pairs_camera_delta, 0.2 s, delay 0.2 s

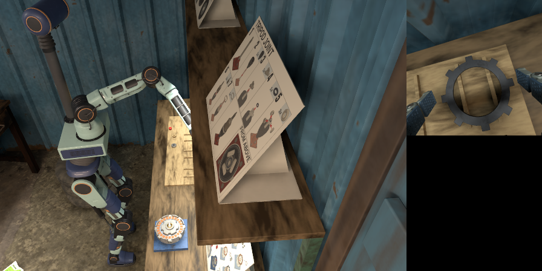R 106 170 1782, 47 66 59, 4 65 -76, 138. Base. Camera 2135, -2 -76 -65

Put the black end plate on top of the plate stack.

position x=+0 y=+12 z=+10 rotation rx=+0.0 ry=-0.4 rz=-0.3 | base forward=+0 left=+0 turn_left=+0.0
